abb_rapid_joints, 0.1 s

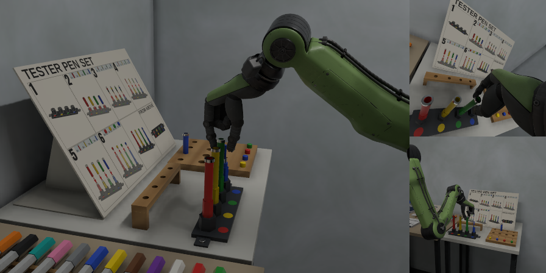R joints 1 18 126 -93 31, 454 -264 982, 3 -1 -100, 91 -42 3, 8, tips 10 30 125, 21 62 127, 7 44 75, -10 41 66. Torso joints 812. Camera 269 366 1208, 31 -90 -31, -94 -34 3
MoveAbsJ [0.8,18.4,126.5,-92.7,30.5], vmax, fine, tool0;
g_MoveTo 8.0;
Set_thumb [9.9,30.2,125.2];
Set_index [21.4,61.9,126.7];
Set_middle [6.8,44.5,74.5];
Set_ring [-9.8,41.4,66.2];
Set_torso [811.8];

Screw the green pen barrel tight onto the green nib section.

g_MoveTo 0.0;
Set_thumb [3.5,36.9,125.1];
Set_index [27.9,56.2,126.1];
Set_middle [6.8,44.0,74.0];
Set_ring [-9.8,41.4,65.8];
